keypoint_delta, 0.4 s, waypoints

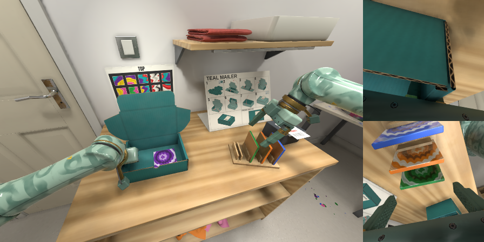R 293 308 349, -42 91 5, -11 0 -99, 110. L -218 424 310, -12 85 52, -97 0 -23, 9. Base. Head -15 36. Camera 445, 0 59 81, 100 0 0

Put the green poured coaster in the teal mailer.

R498509501501502499502501499 L499505498505497506496497504 B500500500
